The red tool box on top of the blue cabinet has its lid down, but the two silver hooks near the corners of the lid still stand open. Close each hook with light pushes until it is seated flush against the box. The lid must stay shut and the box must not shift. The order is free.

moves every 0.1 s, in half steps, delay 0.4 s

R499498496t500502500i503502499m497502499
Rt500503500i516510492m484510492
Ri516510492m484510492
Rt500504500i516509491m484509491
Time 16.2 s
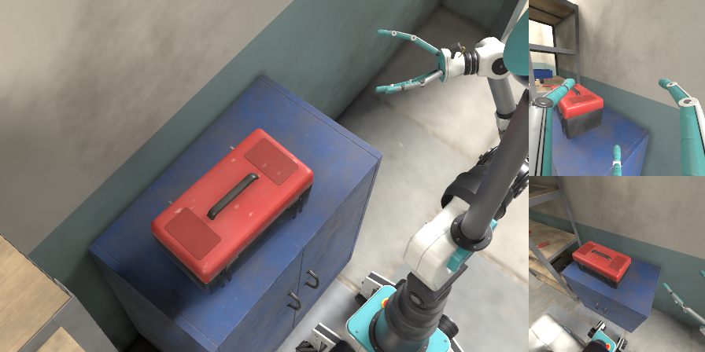C562 R574866520400507493497542591175t500404700i583548700m417548700e681936492

Rt500504500i516509490m484509490
Rt500503500i516509489m484509489
Ri515508489m485508489
Ri509505492m491505492
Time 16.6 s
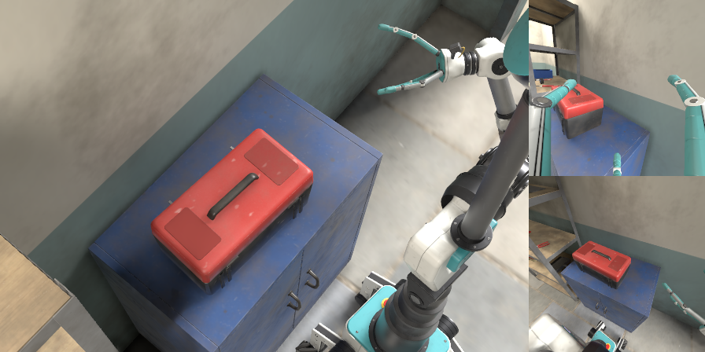C562 R574866520400507493497542591175t500407700i598557693m402557693e681936492

hold
hold
hold
hold
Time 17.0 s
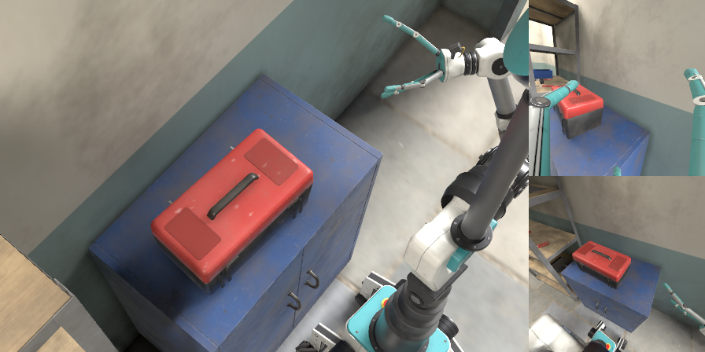C562 R574866520400507493497542591175t500411700i616567680m384567680e681936492

R499496496
R498494494
hold
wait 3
R502492496
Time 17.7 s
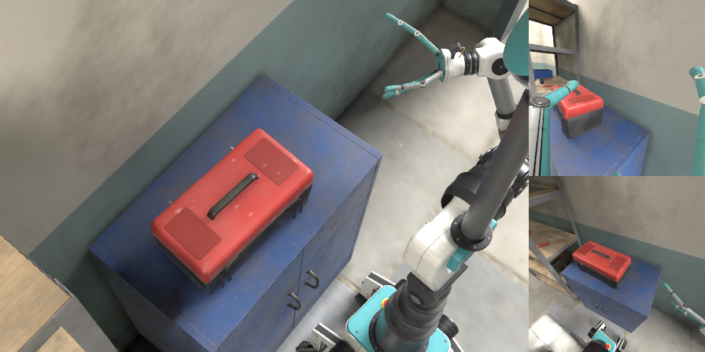C562 R574866520400507493497542591175t500411700i619569677m381569677e681936492

R501480494e498488497
R501464494e497472495
R501444494e496454498
R501430494e498440504
R501428497e501436504
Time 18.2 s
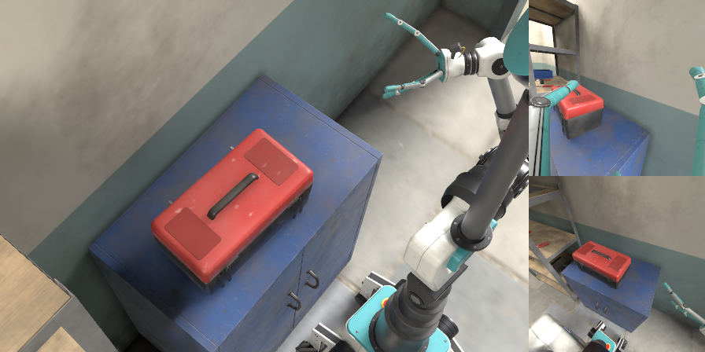C562 R574865520400507493497542591175t500411700i619569677m381569677e681935492

R499430498e501436502
R499434498e501438497
R498436497e501440494
R498438497e503442493
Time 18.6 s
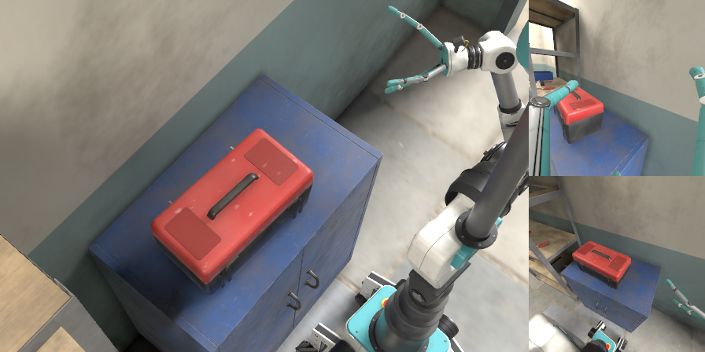C562 R575857519400507493497542591175t500411700i619569677m381569677e680929493

R498442497e502444492
R498450497e500450486
R498464497e500464483
hold
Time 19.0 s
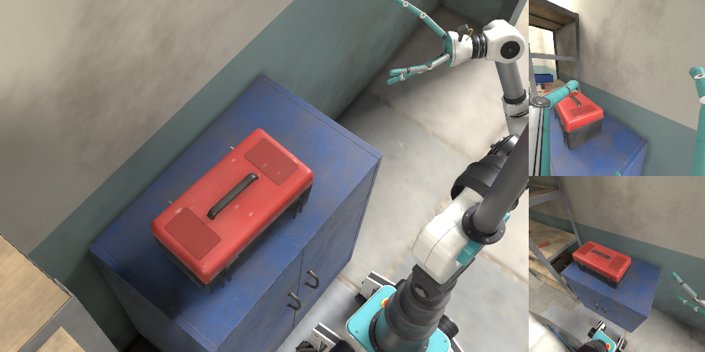C562 R574847520400507493497542591175t500411700i619569677m381569677e680919493

R501492497
hold
hold
hold
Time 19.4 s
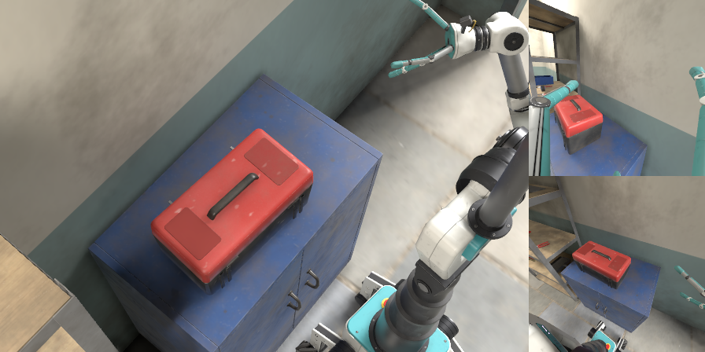C562 R574840519400507493497542591175t500411700i619569677m381569677e680911492

hold
B500503500
B500509501
B500519503
B499529505
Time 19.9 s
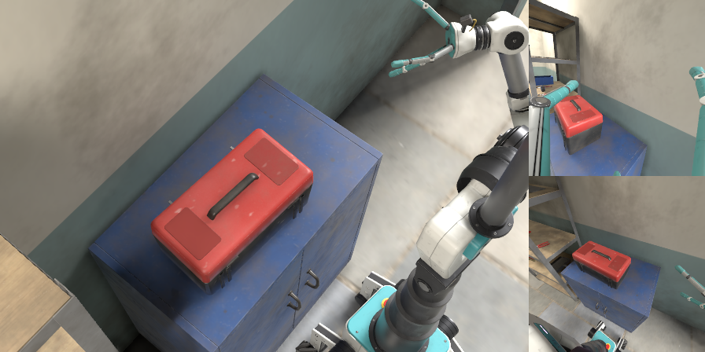C562 R574840520400507493497542591175t500411700i619569677m381569677e681910491

B499539506
B499548507
B499555509
B498560510
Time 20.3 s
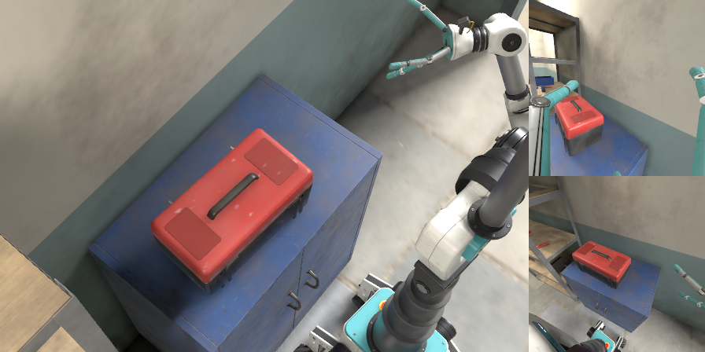C562 R572840517400506493496542591175t500411700i619569677m381569677e678909489

B498565511
B499569511
B499572511
B498573511
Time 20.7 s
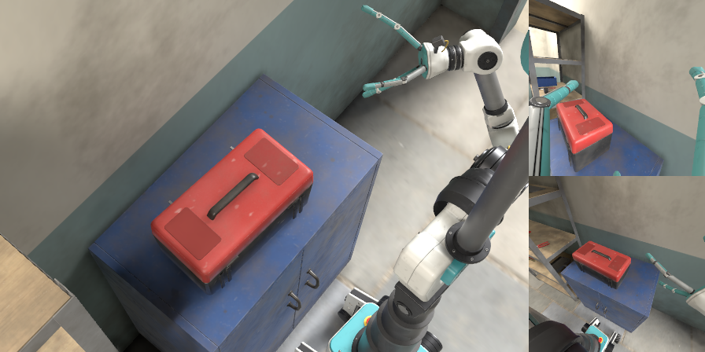C562 R554840501401507490494542591175t500411700i619569677m381569677e663909478

B498574512
B498572512
B498570511
B498565510
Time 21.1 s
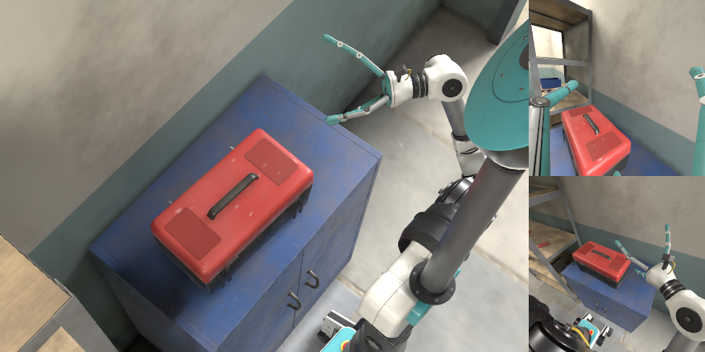C562 R530840478401507487491542590175t500411700i619569677m381569677e641909459

B499560510
B499553509
B499546507
R503498501 B499538506
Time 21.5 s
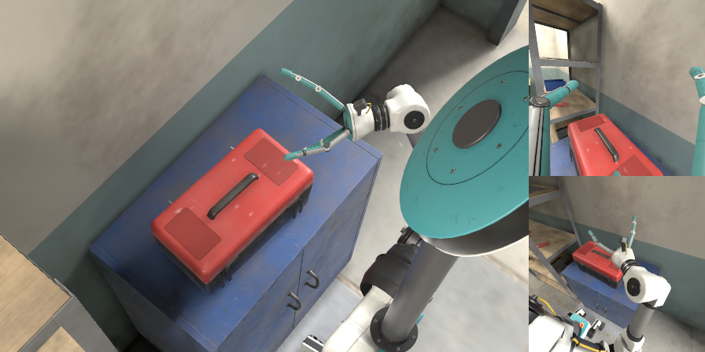C562 R507840454402507484488542590175t500411700i619569677m381569677e619909439

B499529505
B500519503
hold
hold
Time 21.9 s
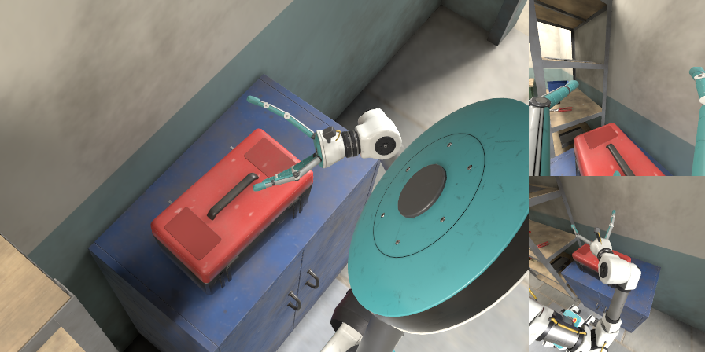C562 R492839437402507482486542590175t500411700i619569677m381569677e602910422

hold
hold
hold
hold
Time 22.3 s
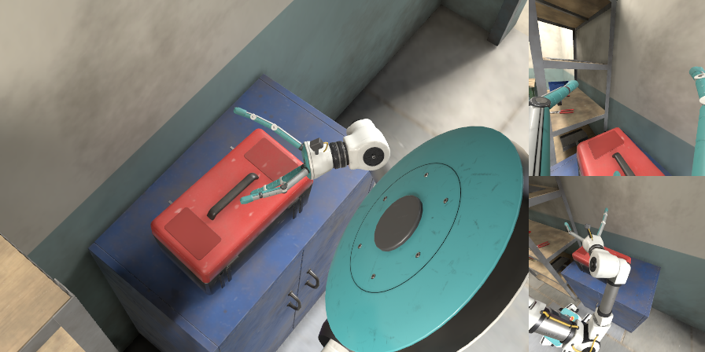C562 R486839431402507481486542590175t500411700i619569677m381569677e596910416

hold
hold
hold
hold
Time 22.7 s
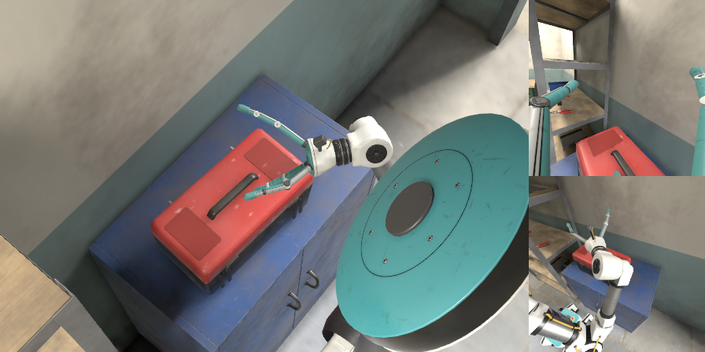C562 R488840433402507481486542590175t500411700i619569677m381569677e596910417

hold
R499498496
R495498496497498499500
R488502493493494497500
R478504493488490493500e488492518
R470508491483486490500e482488527
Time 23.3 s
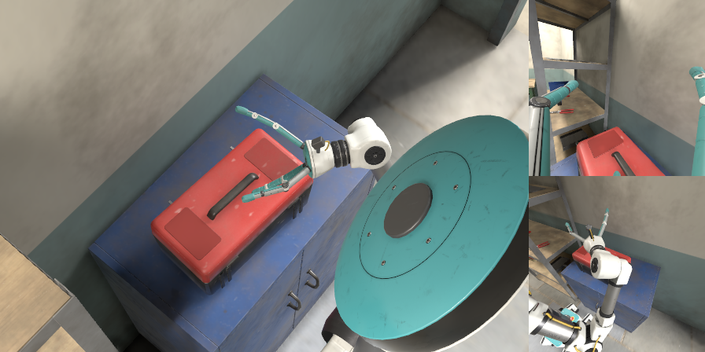C562 R487840432402507481486542590175t500411700i619569677m381569677e596909417

R462510490478484486500e475482534
R456514489475480481500e470478542
R449518486471478476500e468472549
R442524486468476471500e464464554
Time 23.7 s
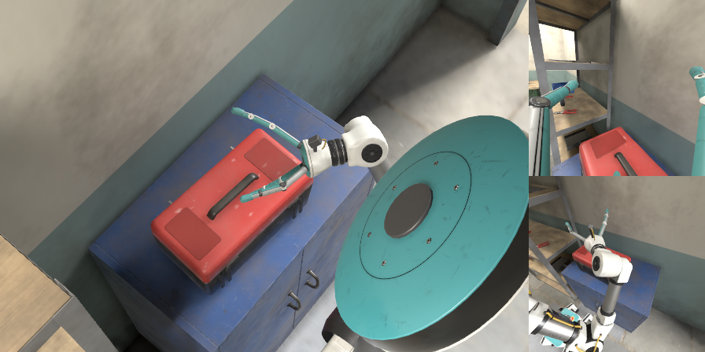C562 R485840431403508478484545588175t500411700i619569677m381569677e595909418

R439530486465474466500e465458558
R438536487463476460500e464450561
R440544490461476454500e465444562
R442550493461480447500e465436562
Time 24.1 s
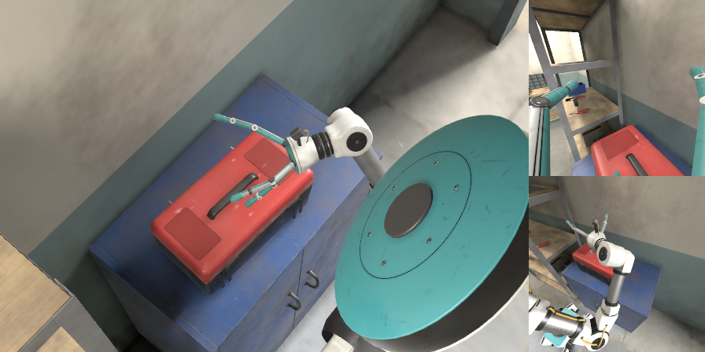C562 R479843429407514466480559579175t500411700i619569677m381569677e591906424

R447558500461484439500e468430563
R455564509462488434500e471422561
R465570519464494430500e477418559
R478572532464500425500e484412555
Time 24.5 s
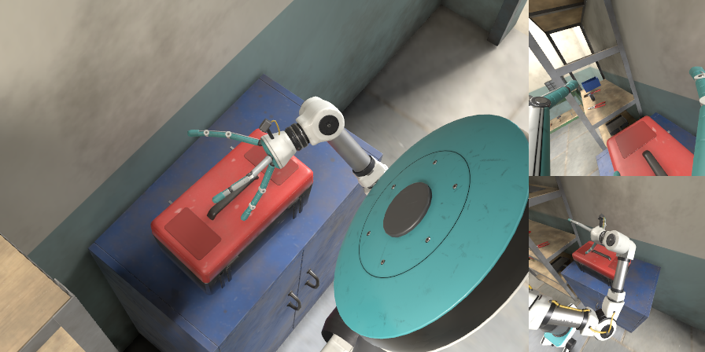C562 R470850427417524450485577563175t500411700i619569677m381569677e585898434

R490574546467508423500e490410550
R503572558468516420500e497408546
R520570571470522421500e504410538
R535568583470528421500e511408534
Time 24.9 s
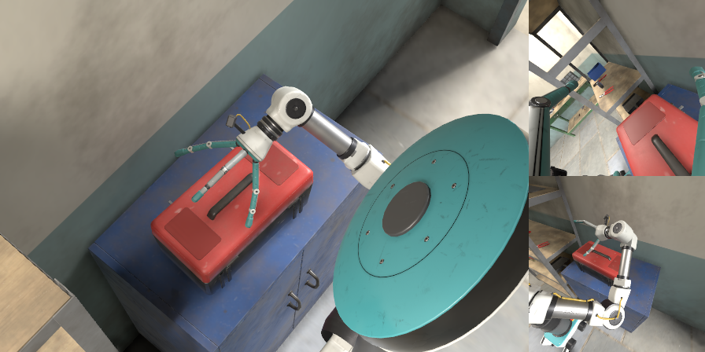C562 R463861428432540438510589545175t500411700i619569677m381569677e579887443

R550562594473534424500e516412528
R563556600474538426500e520414523
R576546605476542429500e524420518
R585538604477544434500e530424511
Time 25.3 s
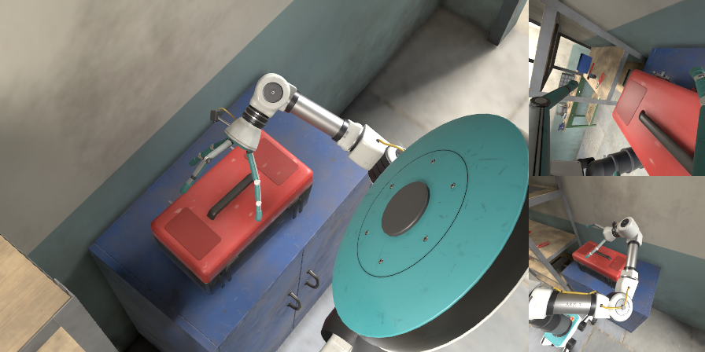C562 R465874436447554434549582528175t500411700i619569677m381569677e577873451

R594532603479548437500i498504500e530432509
R598524598479548444500i497506500e529444504
R601524596481548447500i501514495e532450500
R600518589481546455500i505516490e530456499
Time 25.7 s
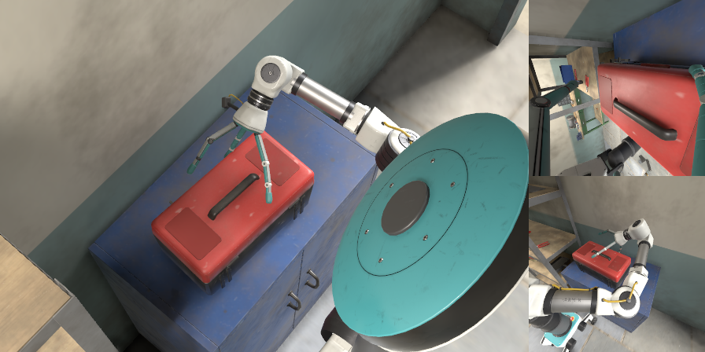C562 R474883452458563435581559505175t500411700i621566677m381569677e580860455

R593510577485542460500i510512488e526458499
R586504562486538466500i514506487e525470495
R576502552488534472500i516498489e521472498
R565500543490528478500i510493495
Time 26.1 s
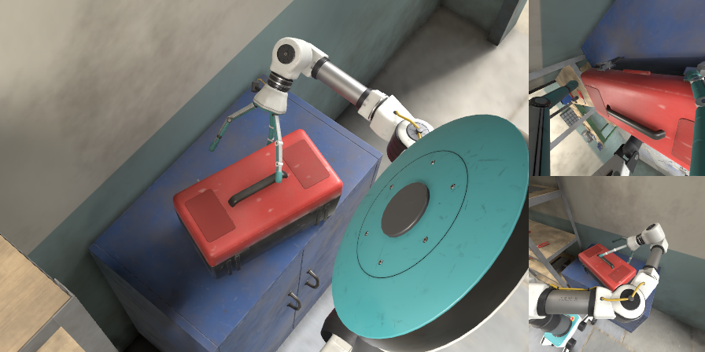C562 R489888468462568437592532478175t500411700i614571680m381569677e584850456

R553498532492522481500i504490500
R539498522495516486500i499490504
R524496510i492493508
Ri487501509
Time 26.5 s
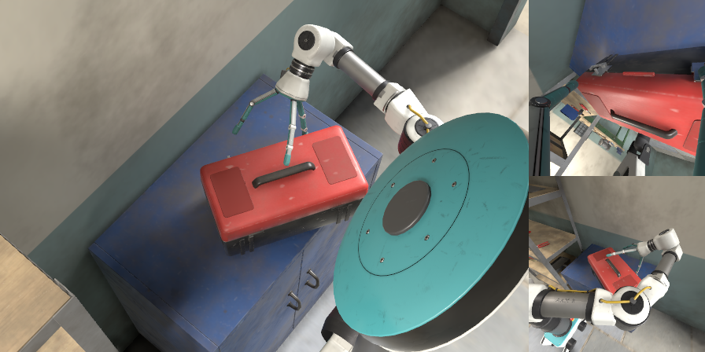C562 R502889479461570440590513457175t500411700i626574671m381569677e589845455

R506496498i488506507
Ri492508503
Ri497511499
Ri502514493
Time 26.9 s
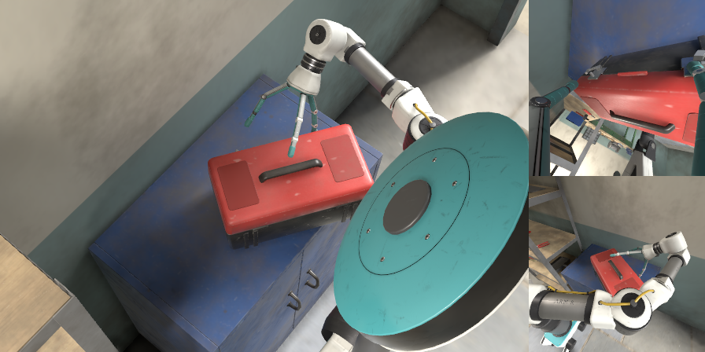C562 R508890483461570441586506450175t500411700i622559678m381569677e592843454

Ri506515489
Ri501509494
Ri504504494
Ri505497497
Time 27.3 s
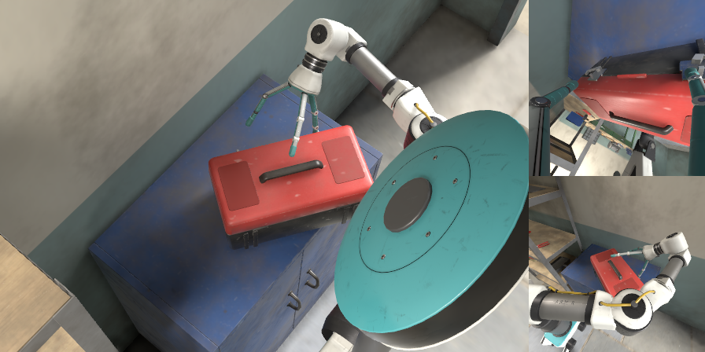C562 R508890483461570441586506450175t500411700i616567681m381569677e592843454

Ri508492497
R495476511i509493496
R485448532i508493498
R488414542501502497500i500496503
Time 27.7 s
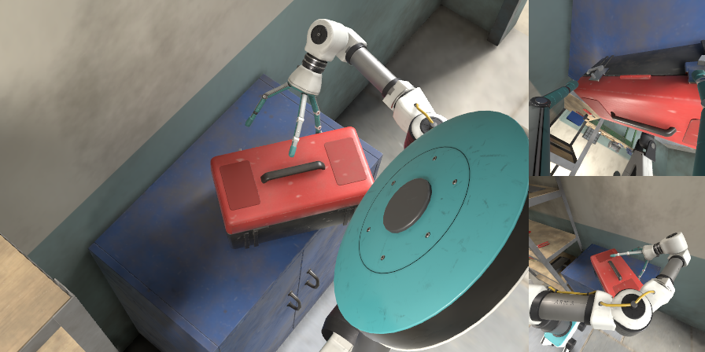C562 R508890483460570440586506450175t500411700i617574676m381569677e592843454

R499392534501506494500i495501504
R528404512499516491500i493504504
R558434492497526488500i496505501
R583466480494536485500
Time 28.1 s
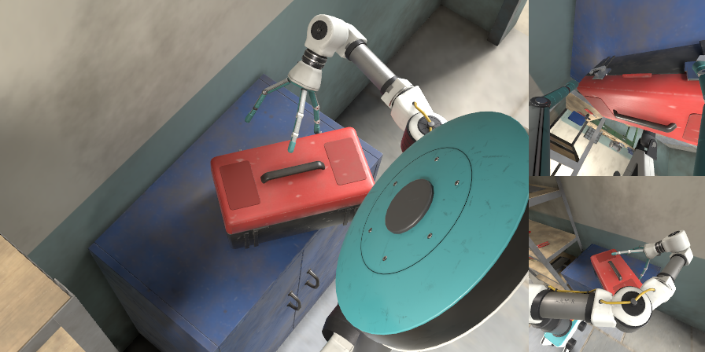C562 R507886486460570441586506449175t500411700i628565673m381569677e590843455

R591490474492542484500
R595498472492546484500
R593502470492546484500
R593502470490546482500
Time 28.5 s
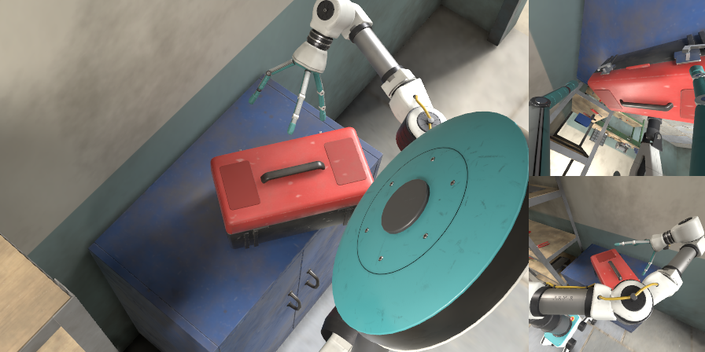C562 R511873489458571444581501442175t500411700i620568677m381569677e588838456

R592504469490546482500
R593510470490546482500
R593516470490546485500e596490428
R595526472489546488500e591492424
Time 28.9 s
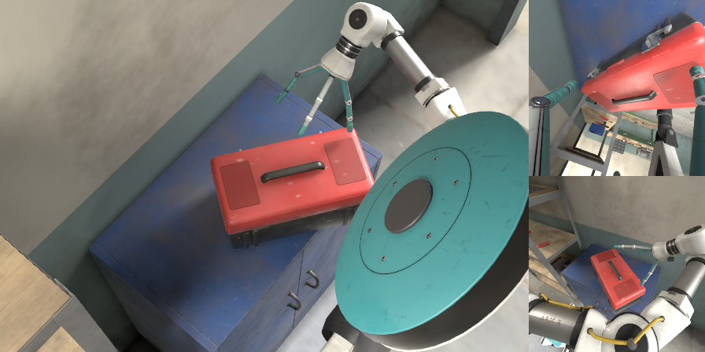C562 R525873486452573451565492424175t500411700i620569677m381569677e607837449

R593534473489546491500e584494421
R591540474487546492500e581492416
R590544473487546492500e574492416
R590544473487548492500
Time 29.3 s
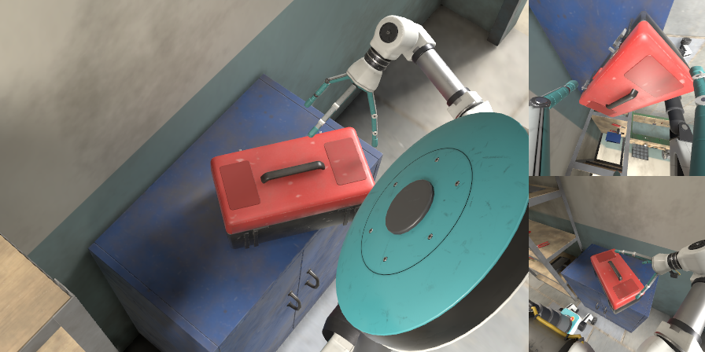C562 R539875483448575460543483411175t500411700i620569677m381569677e623835438

R591544474487548492500
R589548474487548492500
R586556473487546492500
R561576476490536492500e534502440
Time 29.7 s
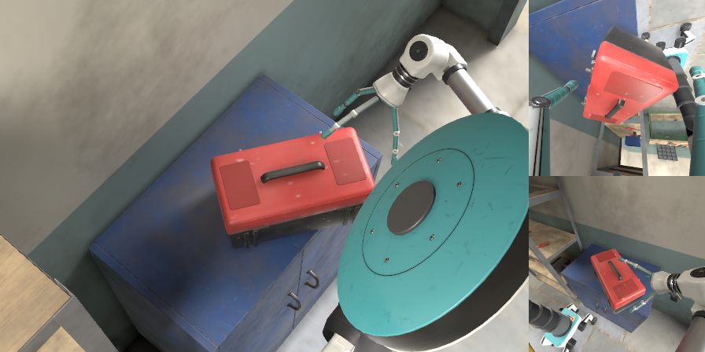C562 R553882480442576469519476405175t500411700i620569677m381569677e636834425

R525600480492524496500
R497606485
R484596491
R484568494
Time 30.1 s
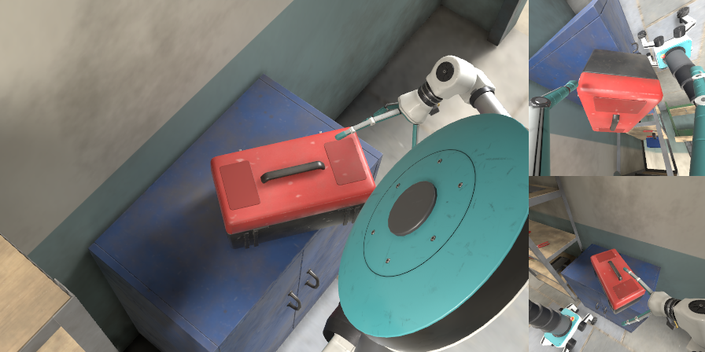C562 R566890477439576479494469405175t500411700i620569677m381569677e646832411

R489536495502500499500
hold
hold
R498500497
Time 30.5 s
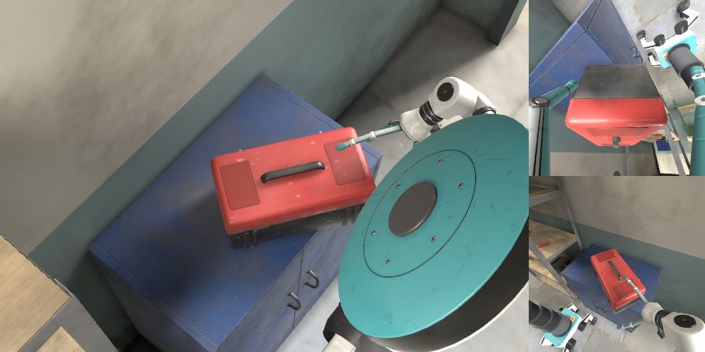C562 R567905476438576481487466407175t500411700i620569677m381569677e648833407

hold
Rt500502500i498500501
Rt500505500i489494509
Rt500505500i485492512
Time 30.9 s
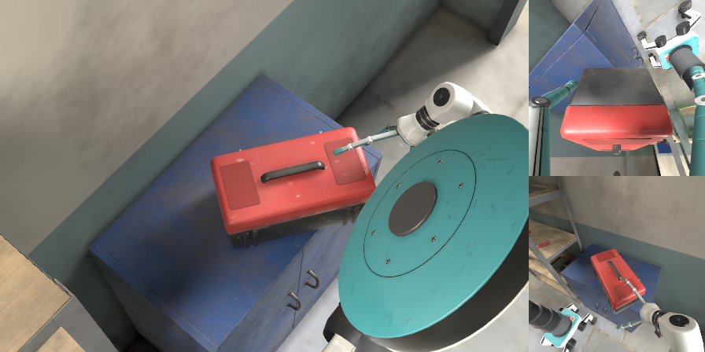C562 R566909475439577482486467407175t500411700i620569677m381569677e648834408

Rt500506500i485491512
Rt500506500i486492510
Ri490494506
hold
Ri496498502
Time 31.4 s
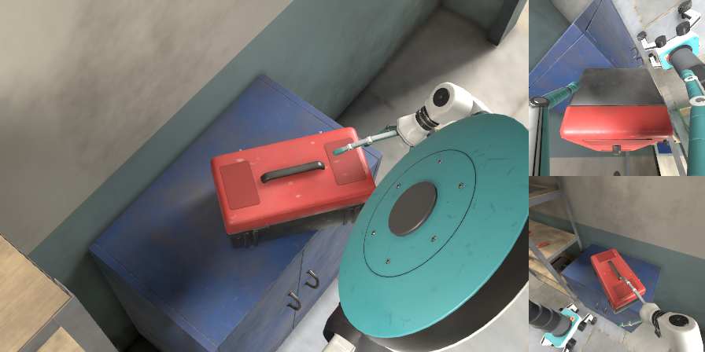C562 R566909475439577482486467407175t500416700i608562687m381569677e648834408

Ri495497502
Ri495497502
Ri496498501
Ri496498501
Ri495497501
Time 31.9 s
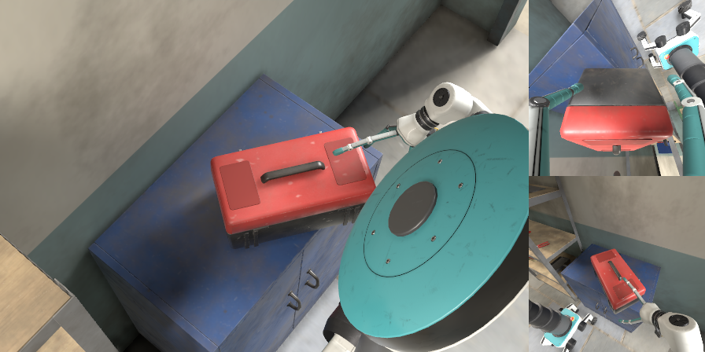C562 R566909475439577482486467407175t500421700i596555695m381569677e648834408

Ri495497502
Ri494497501
Ri494497501
hold
Ri494497501
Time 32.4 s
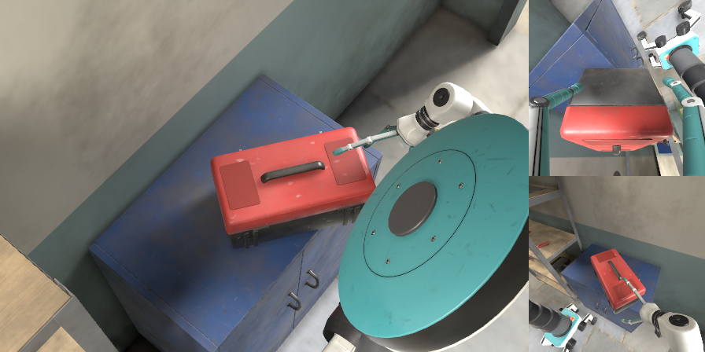C562 R566909475439577482486467407175t500421700i588551697m381569677e648834408

R496496498i494496501
Ri494496501
Ri495497500
Ri495497500
